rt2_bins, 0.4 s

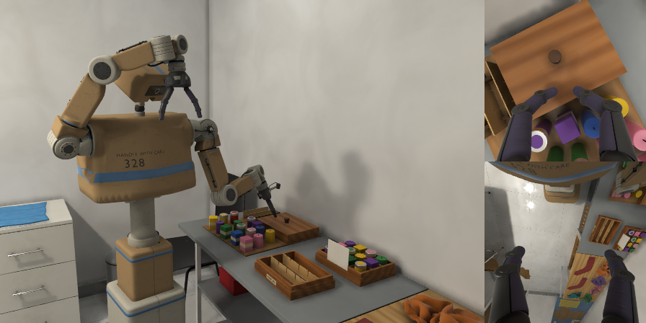R 238 58 649, 14 0 -99, 0 100 0, 126, tips 0 -74 146, 0 74 147. L 49 676 112, 19 37 -91, 87 -49 -1, 24, tips 0 20 146, 0 -20 146. Base. Camera 1473 -618 781, -78 59 -21, 61 80 1

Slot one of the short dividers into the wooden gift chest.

0 128 128 128 128 128 128 0 128 128 128 128 128 128 62 164 127 125 127 178 207 128 128 128 128 128 128 128 128 128
